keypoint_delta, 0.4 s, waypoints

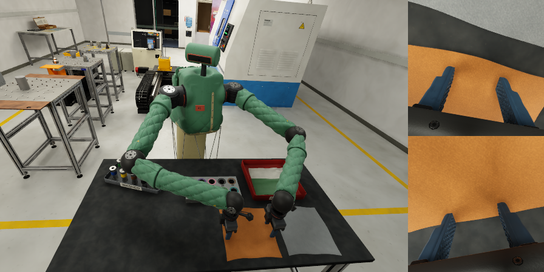R 170 873 510, 0 100 0, 8 0 -100, 56. L 384 873 528, 0 100 1, 9 1 -100, 56. Base. Camera 1747, 4 56 83, 100 -7 0

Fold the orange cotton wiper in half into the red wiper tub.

R501514501497501498499499498 L500512502499499496501501496 B500500500
